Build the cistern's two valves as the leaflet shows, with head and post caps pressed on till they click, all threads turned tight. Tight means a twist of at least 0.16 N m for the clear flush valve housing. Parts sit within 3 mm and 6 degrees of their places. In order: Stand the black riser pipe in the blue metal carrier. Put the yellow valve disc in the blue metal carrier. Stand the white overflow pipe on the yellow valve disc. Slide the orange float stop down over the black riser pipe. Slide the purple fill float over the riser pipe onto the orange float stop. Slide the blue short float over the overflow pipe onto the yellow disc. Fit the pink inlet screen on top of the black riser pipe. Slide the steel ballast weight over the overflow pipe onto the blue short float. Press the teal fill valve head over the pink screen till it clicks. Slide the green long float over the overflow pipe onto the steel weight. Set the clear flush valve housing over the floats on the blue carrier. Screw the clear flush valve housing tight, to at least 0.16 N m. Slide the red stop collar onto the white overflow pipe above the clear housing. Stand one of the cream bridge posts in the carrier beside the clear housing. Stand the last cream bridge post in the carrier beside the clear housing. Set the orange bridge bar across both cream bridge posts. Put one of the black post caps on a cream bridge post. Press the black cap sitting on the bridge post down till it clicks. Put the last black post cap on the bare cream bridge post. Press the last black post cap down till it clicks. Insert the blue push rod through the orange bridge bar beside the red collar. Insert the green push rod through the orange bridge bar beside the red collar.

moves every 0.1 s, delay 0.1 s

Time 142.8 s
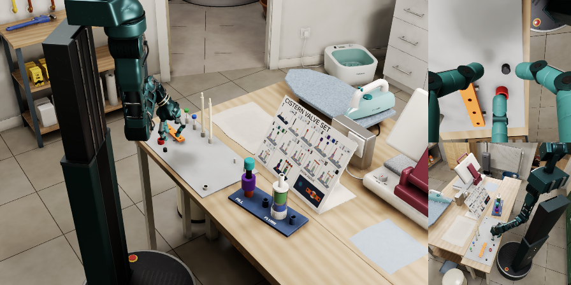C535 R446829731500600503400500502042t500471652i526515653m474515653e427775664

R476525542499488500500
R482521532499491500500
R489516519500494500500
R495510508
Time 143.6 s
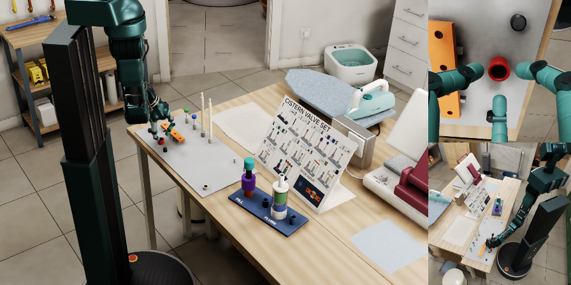C535 R435842751500600500402500482042t500471652i526515653m474515653e424771683

R500504501
R500508502i499500500m501500500
R500513502t500504499i495497498m505497498
R501516500t500502500i498499500m502499500
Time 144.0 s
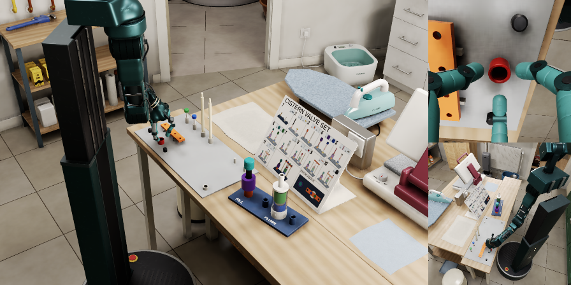C535 R435844751500600500402500482042t500471652i525515653m474515653e424771684

R501514500500499500500t500504500i496498500m504498500
R500509500t500504501i497498501
R500504500500500500500t500504500i496498500m504498500
Rt500505500i496498500m504498500
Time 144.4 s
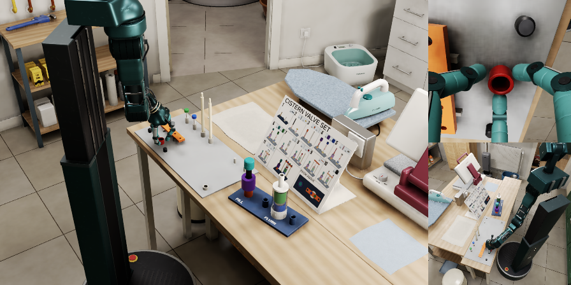C535 R435850751500600500402500481034t500475652i522512652m478513652e424770686

R500500500t500505500i496497500m504498500
Rt500505500i496498500m504498500
Rt500502499i497498499m503498499
Rt500505497i492496496m508495496
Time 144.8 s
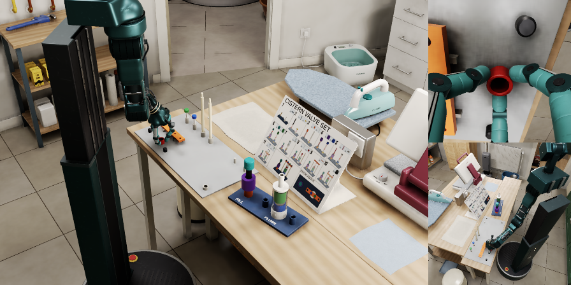C535 R435850751500600500402500481026t500479653i519511653m481511653e424770686

R500499499t500509495i487493493m513493493
R501494499t500511495i486492493m514492493
R503487496500501500500
R513480487500504500500t500510496
